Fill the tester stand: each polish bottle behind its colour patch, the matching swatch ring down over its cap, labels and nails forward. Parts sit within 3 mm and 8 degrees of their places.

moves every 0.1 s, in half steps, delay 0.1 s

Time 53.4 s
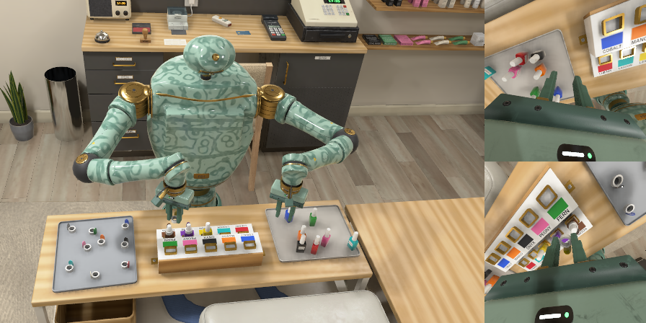C539 R474786526500600500405500530022e399751542 L563785534500600500408500540032e606738587

R595494528499466498500 L606504505499536498500
R591506528499466498500 L606504505499536498500
R569528521499466498500 L604504505499534498500
R544544513499468498500 L602502505502532499500
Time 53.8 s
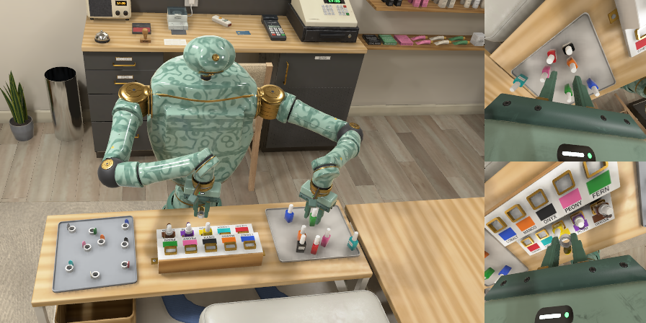C539 R495785531500600500400500504022e419751538 L587786535500600500422500563032e613741600

R519540507501472497500 L604502505502530499500
R502526504499478498500e537518509 L604502505499526498500
R496514502500486500500e530500503 L604506505499522498500
L597512505499520498500
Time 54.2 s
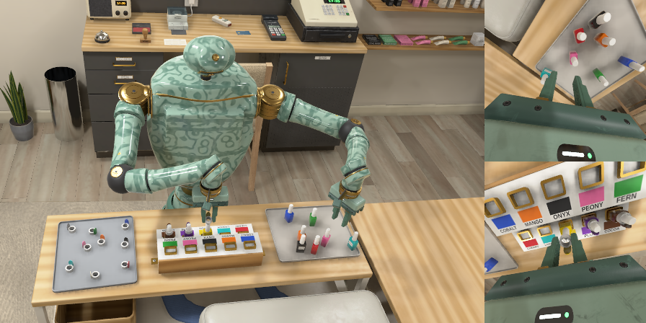C539 R499792533500600500401500485022e425758540 L610787535500600500437499578032e616741608

L580526505499518498500
L557538504499514498500
L528536503499508498500
L507524501
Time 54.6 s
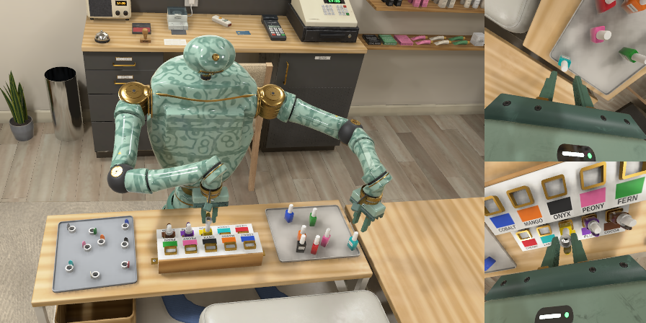C539 R499793532500600500401500484022e425758540 L627793536499600501447499585032e616743609

L496512500497502499500
hold
L495498503499500498500
hold
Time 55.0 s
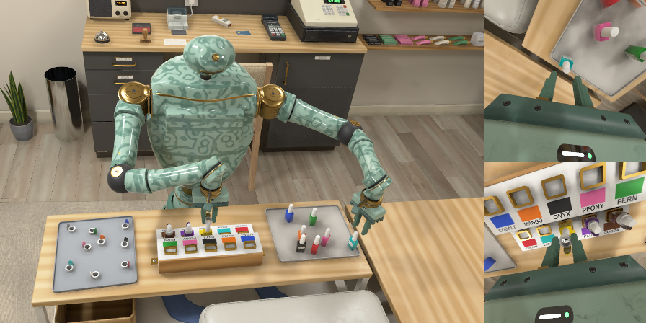C539 R499793532500600500401500484022e425758540 L627795536500600500448500586032e616744610

hold
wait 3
R495498503
L495496503
hold
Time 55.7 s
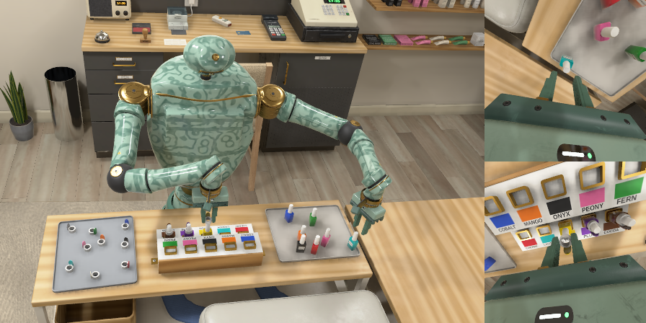C539 R499792532500600500401500484022e425757540 L627795536500600500448500586032e616744610

hold
hold
R499506503499504498500 L488506497500506500500
R499510503499506498500 L479516492500512500500
R496518502 L482526495
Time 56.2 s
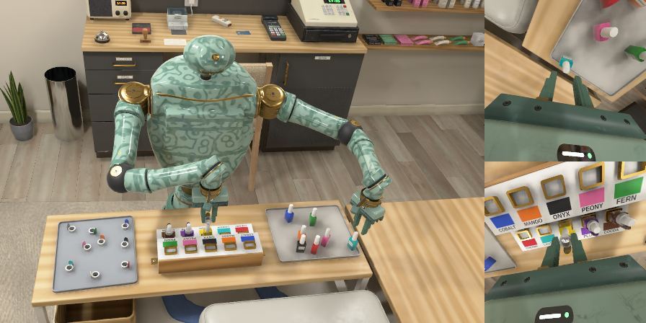C539 R499793532500600500401500485022e425758540 L627796536500600500450500586032e616745610

R496526502500502500500 L491532500
R496536502 L495528503
R496542502 L495518503
R496534502
